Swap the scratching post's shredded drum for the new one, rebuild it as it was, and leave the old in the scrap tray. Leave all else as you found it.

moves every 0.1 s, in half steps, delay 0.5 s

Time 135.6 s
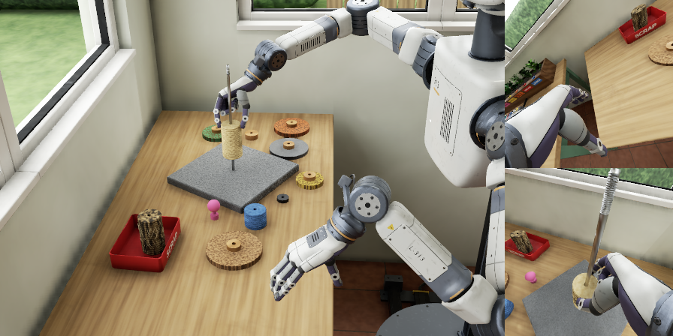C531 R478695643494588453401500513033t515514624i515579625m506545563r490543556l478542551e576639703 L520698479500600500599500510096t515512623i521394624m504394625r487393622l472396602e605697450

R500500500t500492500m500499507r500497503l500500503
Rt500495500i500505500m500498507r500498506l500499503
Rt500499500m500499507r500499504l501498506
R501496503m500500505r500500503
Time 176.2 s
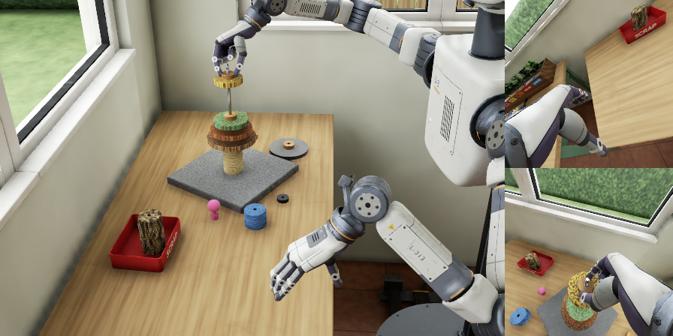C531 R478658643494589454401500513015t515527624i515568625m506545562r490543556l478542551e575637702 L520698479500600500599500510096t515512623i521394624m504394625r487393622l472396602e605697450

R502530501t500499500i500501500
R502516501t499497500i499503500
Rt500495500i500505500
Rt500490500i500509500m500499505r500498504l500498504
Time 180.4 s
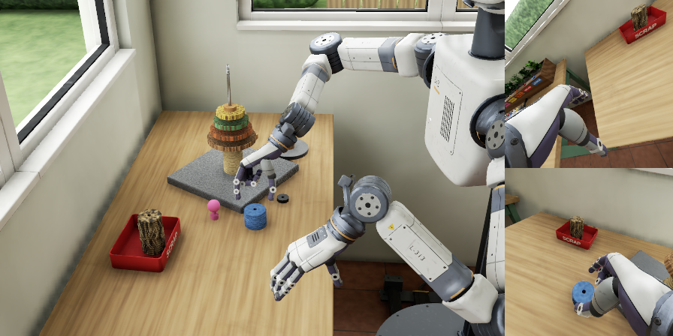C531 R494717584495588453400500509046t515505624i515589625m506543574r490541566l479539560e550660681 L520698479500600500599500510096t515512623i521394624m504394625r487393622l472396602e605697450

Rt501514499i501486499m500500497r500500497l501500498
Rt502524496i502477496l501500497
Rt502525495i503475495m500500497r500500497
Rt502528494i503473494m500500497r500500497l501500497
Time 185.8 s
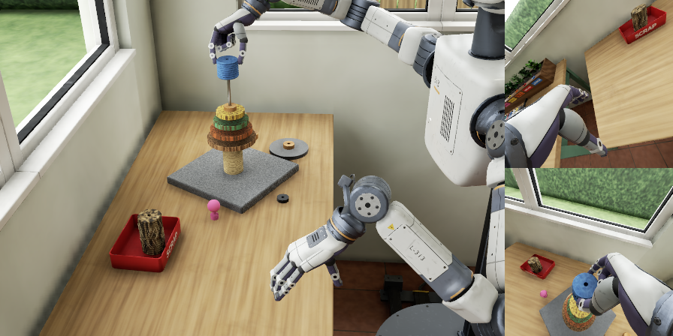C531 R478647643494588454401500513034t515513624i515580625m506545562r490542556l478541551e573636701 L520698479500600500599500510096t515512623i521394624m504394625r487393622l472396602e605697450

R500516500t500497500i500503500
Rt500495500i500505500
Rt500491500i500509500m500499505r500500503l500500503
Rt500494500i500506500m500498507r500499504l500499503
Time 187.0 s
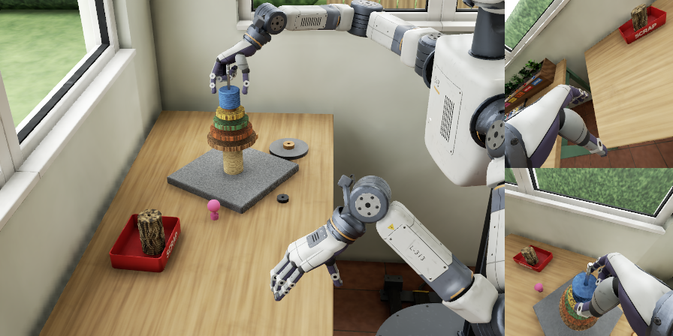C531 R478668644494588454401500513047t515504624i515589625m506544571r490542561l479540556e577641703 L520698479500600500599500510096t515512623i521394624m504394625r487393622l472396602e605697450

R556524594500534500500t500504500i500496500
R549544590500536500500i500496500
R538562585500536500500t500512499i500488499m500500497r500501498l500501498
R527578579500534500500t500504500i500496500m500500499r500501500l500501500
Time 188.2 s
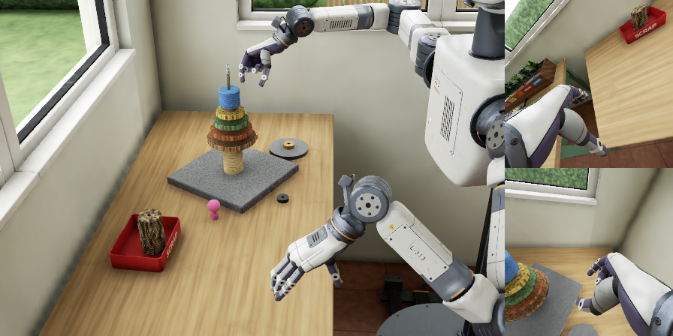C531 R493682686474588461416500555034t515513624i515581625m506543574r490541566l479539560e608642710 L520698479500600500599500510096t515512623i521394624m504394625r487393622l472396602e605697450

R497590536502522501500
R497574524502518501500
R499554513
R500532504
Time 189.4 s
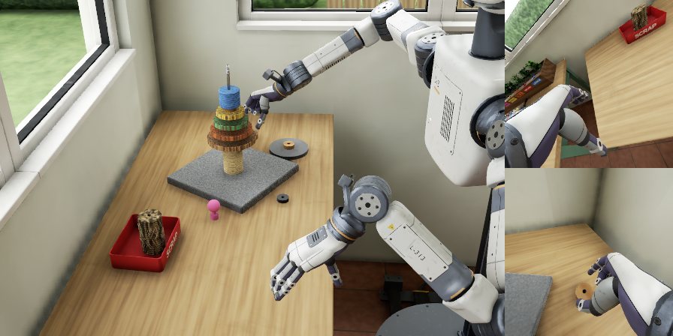C531 R491724704462588472440500580036t515512624i515582625m506544575r490541566l479539560e598645709 L520698478500600500599500510096t515512623i521394624m504394625r487393622l472396602e605697450

R500552500t500507500i500494500
R500532500t500512500i500488500
R500514500i500488500
Rt500507499i500495499m500500499r500500499l500500499
Rt501514497i501488497m500500497r500500497l501500497
Rt502523494i503478494
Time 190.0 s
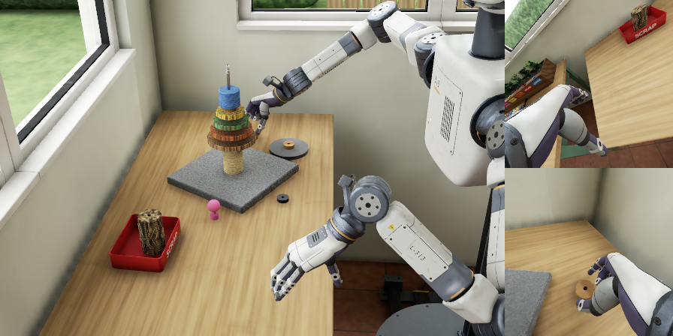C531 R491730704462588472440500580036t515512624i515582625m506544575r490541566l479539560e595646708 L520698479500600500599500510096t515512623i521394624m504394625r487393622l472396602e605697450

Rt502524494i503476494m500500497r500500497
Rt502525493i503475493m500500497r500500497l501500497
R500494500m500500497
R500484500m500500497r500500497
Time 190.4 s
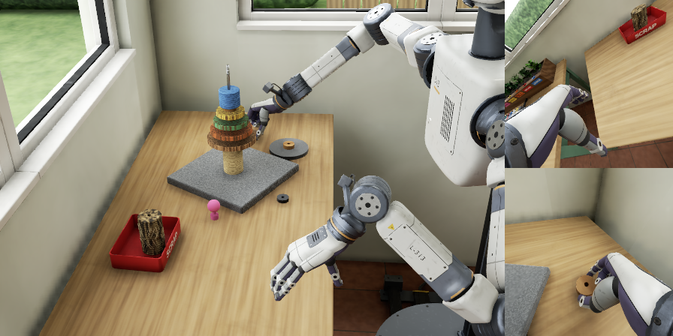C531 R491734704462588472440500580023t515520625i515573626m506544574r490541566l479539560e593647708 L520698478500600500599500510096t515512623i521394624m504394625r487393622l472396602e605697450

R501464498m500500497r500500497l500500498
R499444495
R496422484500496500500m500500497r500501497l500501498
R491406469500486500500
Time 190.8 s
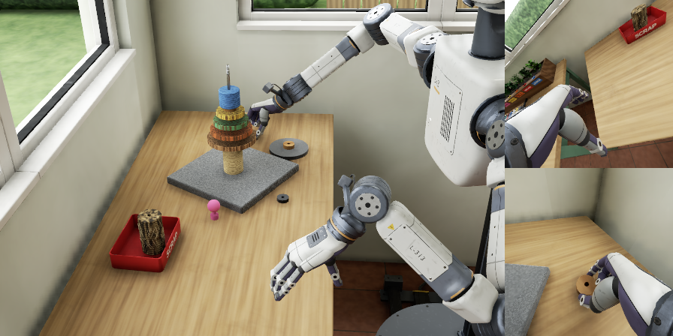C531 R491735704462588472440500580021t515522624i516572625m506544571r490540562l479539556e593647708 L520698479500600500599500510096t515512623i521394624m504394625r487393622l472396602e605697450

R488398453500478500500t503525493m500500497l500501499
R486400442500474500500
R484402437498472499500m500501498r499501499l500501499
R483404434498472499500
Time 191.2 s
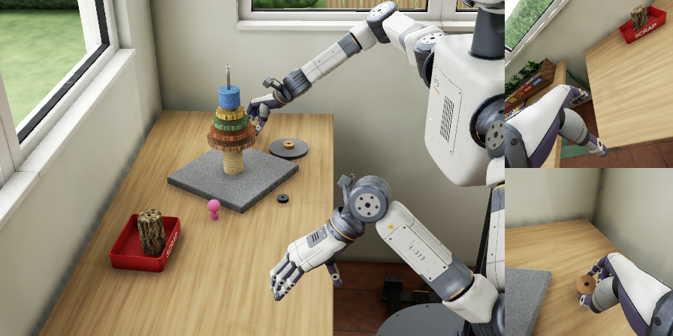C531 R491730704462588472440500580021t515522624i516572625m506544567r490540560l479539554e596646709 L520698479500600500599500510096t515512623i521394624m504394625r487393622l472396602e605697450

R482406436500472500500
R483404434500472500500r500501499l500501499
R482402436500472500500
R483402434500472500500
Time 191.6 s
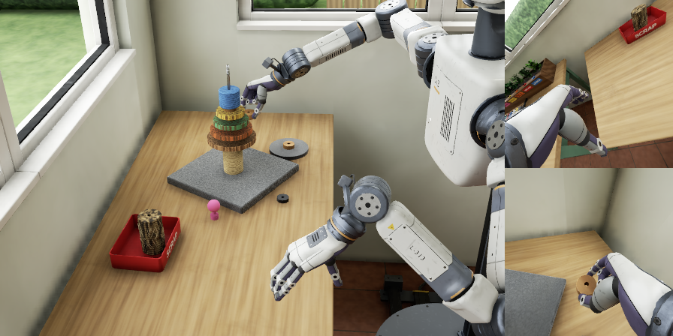C531 R489710696466588468431499573021t515522624i516572625m506544564r491541557l479540552e601643709 L520698479500600500599500510096t515512623i521394624m504394625r487393622l472396602e605697450

R483404434500472500500
R483404434500472500500
R481404435500472500500e452484490 Le500500500
R481404435500474500500
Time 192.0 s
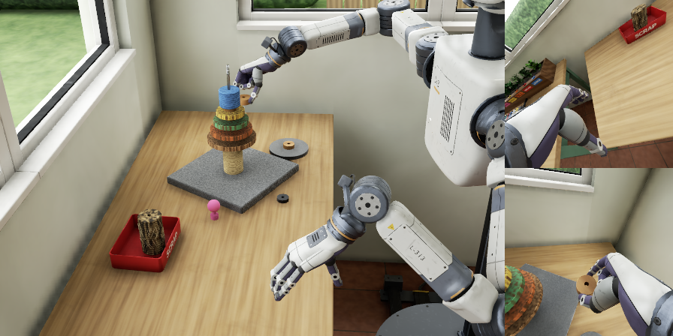C531 R487693685471588463420500560021t515522624i516572625m506545563r490542557l478541551e600642709 L520698479500600500599500510096t515512623i521394624m504394625r487393622l472396602e605697450

R482400433500472500500
R484404432498472499500
R483412434498474499500
R483430434500478500500
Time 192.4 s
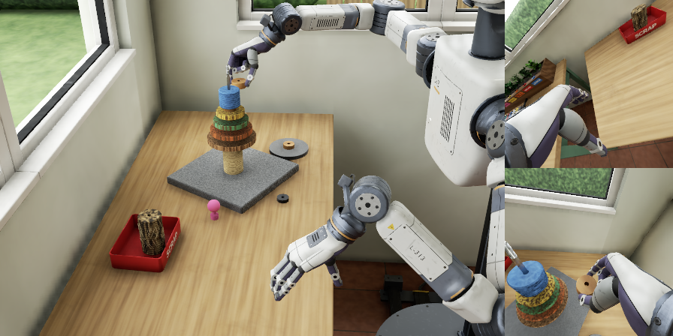C531 R484674672479588458410500544021t515522624i516572625m506545563r490543556l478542551e594642708 L520698479500600500599500510096t515512623i521394624m504394625r487393622l472396602e605697450

R485456440500484500500
R488482451
R491500469
R497506486
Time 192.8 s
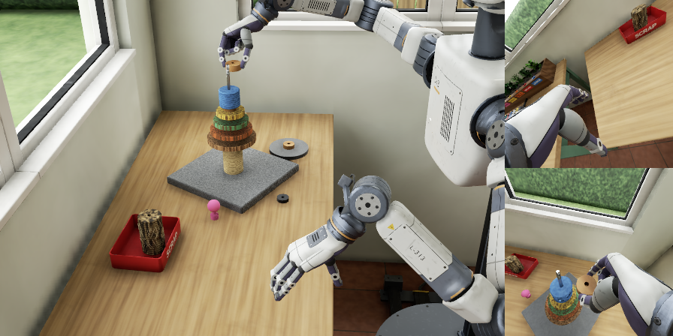C531 R481653657488588455403500525021t515522624i516572625m506545563r490543556l478542551e583637705 L520698478500600500599500510096t515512623i521394624m504394625r487393622l472396602e605697450

R499504497
hold
hold
R500500500
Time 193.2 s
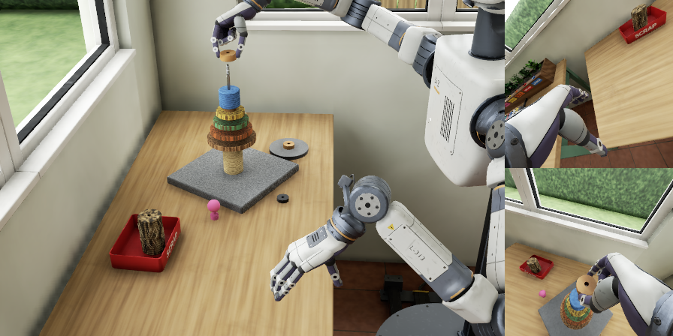C531 R478643645494588454401500514021t515522624i516572625m506545563r490543556l478542551e573634701 L520698478500600500599500510096t515512623i521394624m504394625r487393622l472396602e605697450

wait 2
R501504498
R501508498
R501512498
R500510500
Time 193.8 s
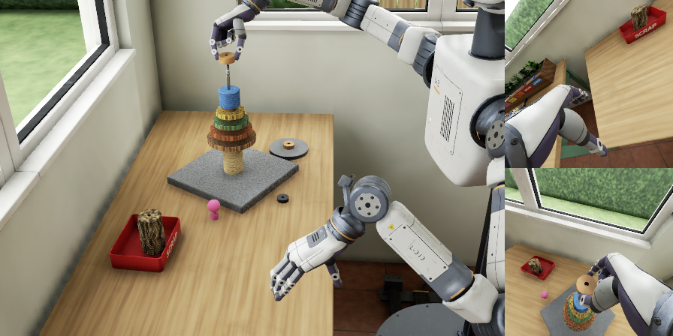C531 R478644643494588453401500514021t515522624i516572625m506545563r490543556l478542551e572634700 L520698479500600500599500510096t515512623i521394624m504394625r487393622l472396602e605697450

R500510500
R500512500
hold
hold
hold
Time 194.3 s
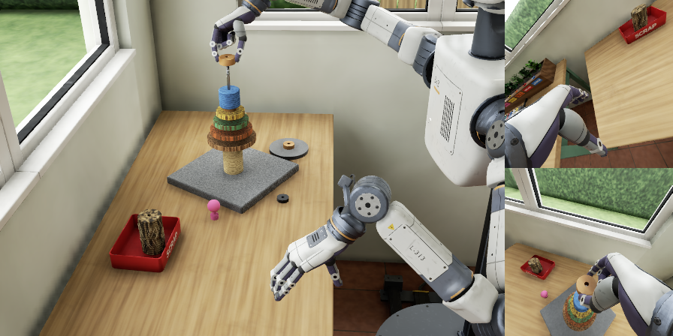C531 R478645643494588453401500514021t515522624i516572625m506545563r490543556l478542551e573634701 L520698479500600500599500510096t515512623i521394624m504394625r487393622l472396602e605697450

R500514500
R500530500e507504504
R500546500e515504506
R500552500
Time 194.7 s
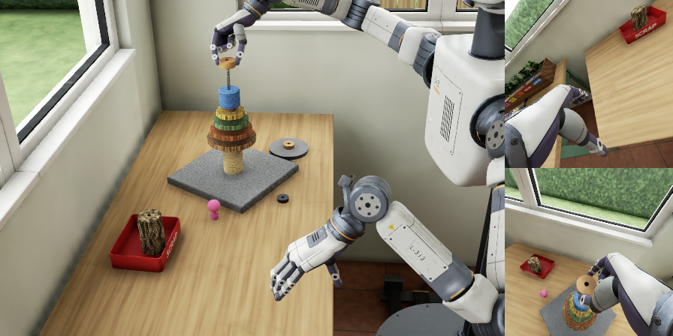C531 R478647643494588453401500514021t515522624i516572625m506545563r490543556l478542551e573635701 L520698479500600500599500510096t515512623i521394624m504394625r487393622l472396602e605697450

R502556501
R500552500t503519495i502481495
R500544500t501507499i500494499
R500530500t500499500i500501500
R500514500t499497500i500503500
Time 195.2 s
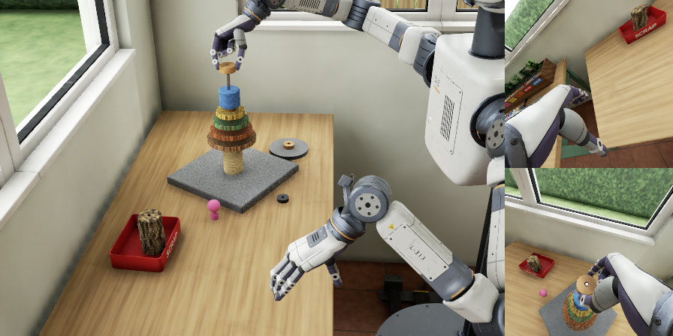C531 R478651643494588454401500514021t515522624i516572625m506545563r490543556l478542551e574635701 L520698478500600500599500510096t515512623i521394624m504394625r487393622l472396602e605697450

Rt500495500i501504500
Rt500490500i500509500m500499505r500500503l500498504
Ri500507500m500498507r500499504l500499503
Rt500495500i499504500m500498508r500498507l501498506
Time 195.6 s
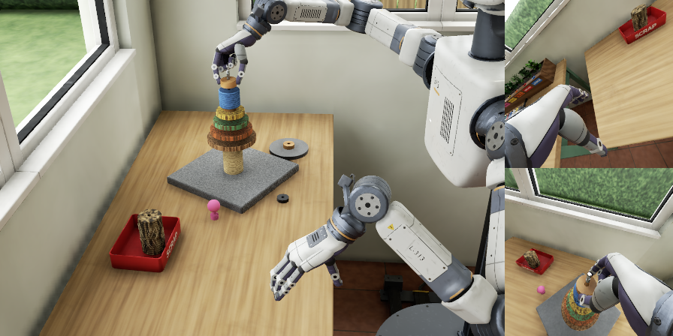C531 R478662643494588453401500514022t515522624i515573625m506545563r490543556l478542551e576638702 L520698479500600500599500510096t515512623i521394624m504394625r487393622l472396602e605698450

R500500500m500500506r500499504l500499503
R500492504m500501504r500500504l500500503
R503478511m500501503r500500502l500500502
R507470532t500504500i500497500r500499503l501499503
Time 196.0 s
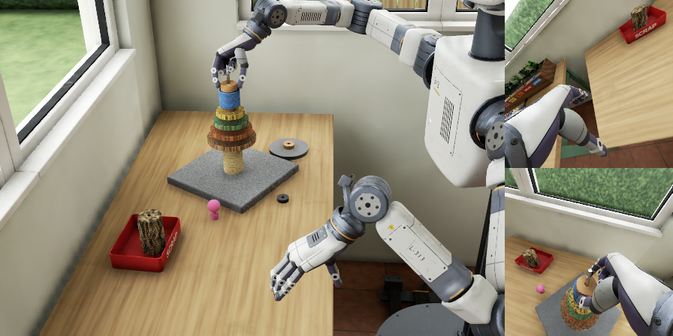C531 R478664643494588453401500514030t515517624i516578625m506544564r490542556l478542551e577638703 L520698478500600500599500510096t515512623i521394624m504394625r487393622l472396602e605698450

R516474559500498500500t501512499i501489499m500500499r500499501l501499501
R530502571500496500500t500504500i500496500m500500501r500500502l501500501
R546542567500494500500t501513499i501487499m500500498r500500499l500500499
R556574554500492500500t500497501i500503501m500500501r500500501l500500501
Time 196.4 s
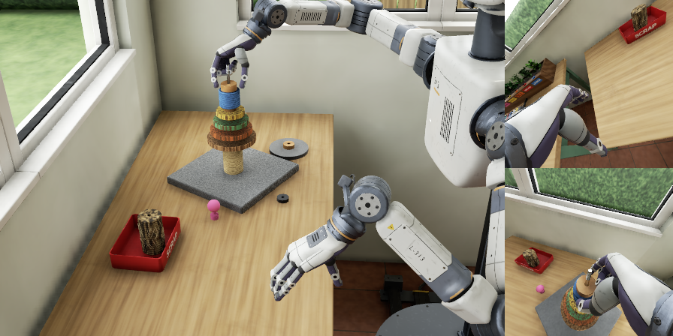C531 R478664643494588453401500514036t515511624i515582625m506543572r490541563l478540556e577638703 L520698479500600500599500510096t515512623i521394624m504394625r487393622l472396602e605698450

R561588546500492500500
R561590541500492500500
R562590540500492500500
R561590541500492500500
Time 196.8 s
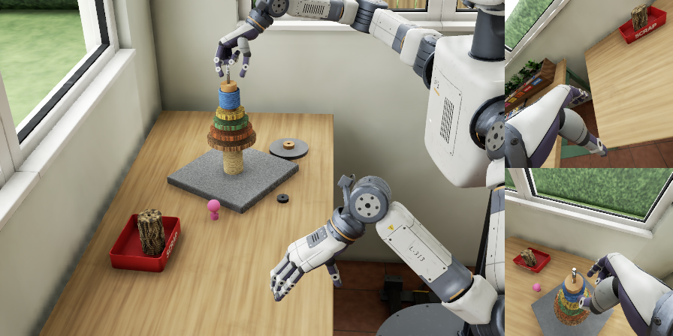C531 R480659651494588453401500513027t515518624i515576625m506544573r490540565l479539559e582639705 L520698478500600500599500510096t515512623i521394624m504394625r487393622l472396602e605698450

R561590541500492500500
R560590540500492500500
R561590541500490500500
R560590540500492500500
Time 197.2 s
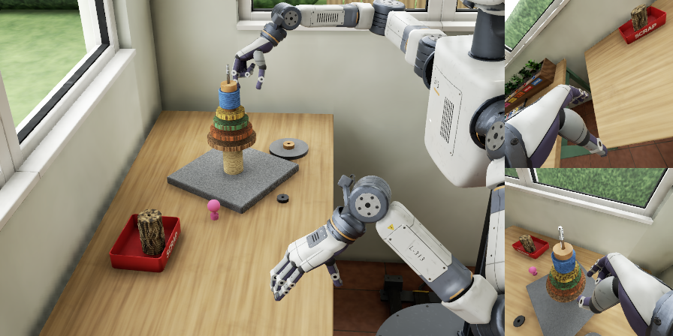C531 R492675662496588453400500507028t515517625i515577626m506543574r490540566l479539559e597642709 L520698479500600500599500510096t515512623i521394624m504394625r487393622l472396602e605698450

R559590542500492500500
R555588537500492500500
R546584532500492500500
R532570521
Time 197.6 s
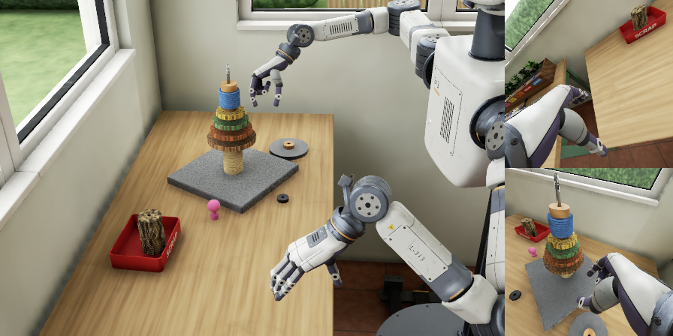C531 R504693670499588453400500502029t515517625i515578626m506543574r490540566l479539560e609643710 L520698479500600500599500510096t515512623i521394624m504394625r487393622l472396602e605698450

R518554513
R507532504
R502514501
R500504500
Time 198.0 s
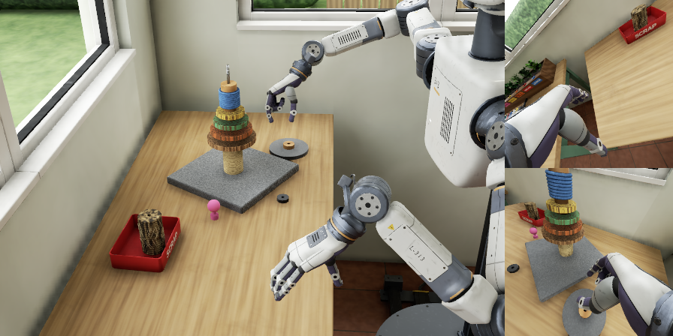C531 R516710678501588453400500496029t515516625i515578626m506543574r490540566l479539560e616642710 L520698479500600500599500510096t515512623i521394624m504394625r487393622l472396602e605698450

hold
hold
hold
R500520500
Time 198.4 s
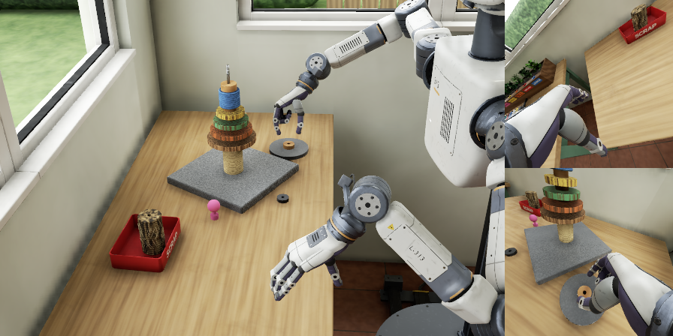C531 R520722681502588453400500494029t515516625i515578626m506543574r490540566l479539560e616643710 L520698479500600500599500510096t515512623i521394624m504394625r487393622l472396602e605698450

R502538501
R501550503
R499544502t500508500i500493500
R499530502t500504499i500497499
R500514500t500512498i500489498m500500499r500500498l500500499
R500504500t500505500i500495500m500500501r499500500l501500500
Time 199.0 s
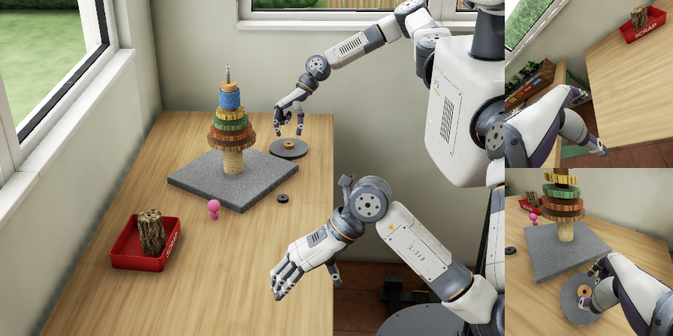C531 R520722681502588453400500494029t515516625i515578626m506543574r490540566l479539560e615644710 L520698479500600500599500510096t515512623i521394624m504394625r487393622l472396602e605698450

Rt500498500i500497500r500500501
Rt500506499i501494499m500500499r500501500
Rt501517496i502485496m500500497r500500497l500500498
Rt502526492i503478493
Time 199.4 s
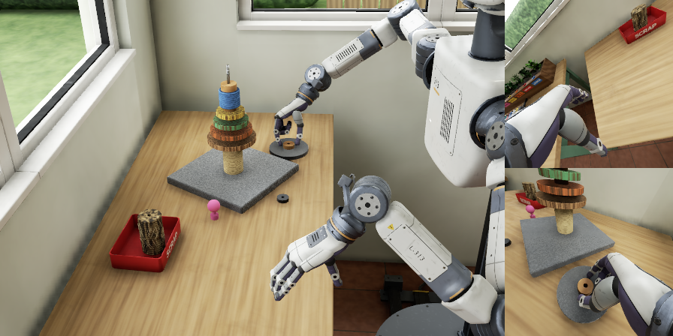C531 R520731682503588453400500494022t515521625i515573626m506543574r490540566l479539560e611645710 L520698479500600500599500510096t515512623i521394624m504394625r487393622l472396602e605698450

R501494498t502524493m500500497r500500497l501500497
R500482500t502525492i503476492m500500497r500500497l501501497
R498460499m500500497
R497436498m500500497r500500497l500500498
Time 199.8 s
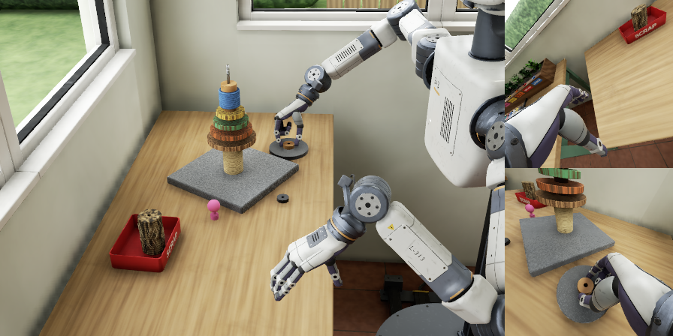C531 R520732682502588453400500494019t516523624i515570625m506543574r490541566l479539559e611645710 L520698479500600500599500510096t515512623i521394624m504394625r487393622l472396602e605698450

R492412490m500500497r500500497l500500498e534494494
R483392485500502500500e533494499
R474382477500504500500m500500497r500501497l500501498
R470384473501506498500
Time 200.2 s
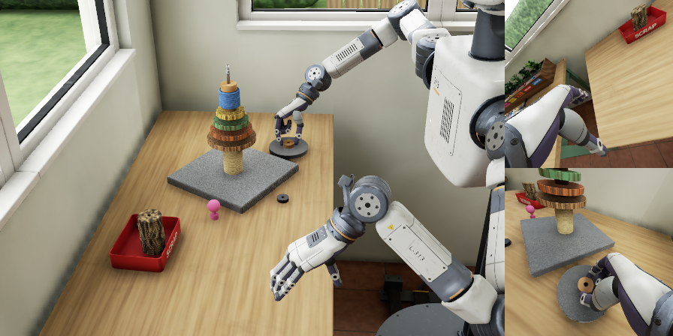C531 R520730682502588453400500494016t515525624i515570625m507543570r490540562l479540556e611645710 L520698479500600500599500510096t515512623i521394624m504394625r487393622l472396602e605698450

R466384471500506500500
R466382471498506499500m500501498r500501499l500501499
R466382471498506499500
R467382469500506500500
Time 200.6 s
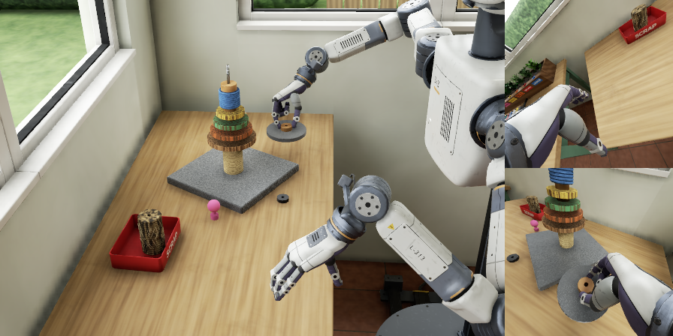C531 R518712680502588453400499495016t515525624i515569625m507543566r490540559l479540553e617643710 L520698479500600500599500510096t515512623i521394624m504394625r487393622l472396602e605697450

R467384469500506500500m500501499r499501499l500501499
R466384468500506500500
R465384470498506499500
R463386469500506500500
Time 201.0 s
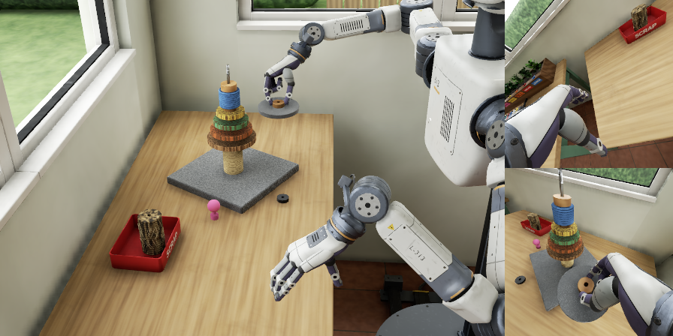C531 R512690674500588453400500499016t515525624i515569625m507544564r490541557l478541552e617642710 L520698479500600500599500510096t515512623i521394624m504394625r487393622l472396602e605697450

R460388465500506500500
R454392456500506500500
R443406447499506502500
R430426437499508502500e396474471
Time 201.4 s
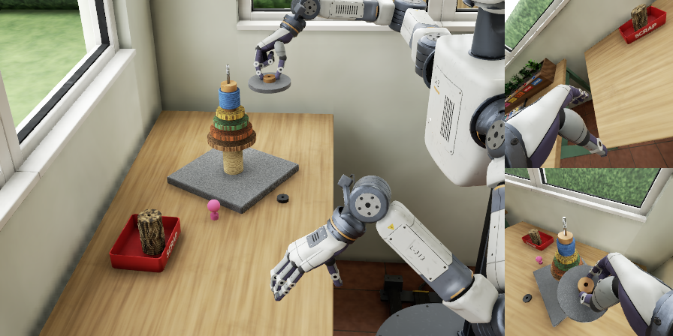C531 R505667668499589453400500503017t515525624i515569625m507545562r490542556l478542551e610641710 L520698479500600500599500510096t515512623i521394624m504394625r487393622l472396602e605697450

R424456432500508500500e403474468
R424490432500508500500e417476467
R434514442
R452522460
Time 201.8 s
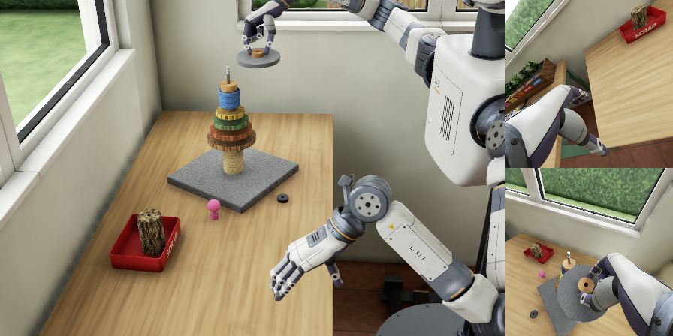C531 R497645661497588453400500508017t515525624i515569625m507545562r490542556l478542551e595640709 L520698479500600500599500510096t515512623i521394624m504394625r487393622l472396602e605697450

R474516477
hold
hold
hold
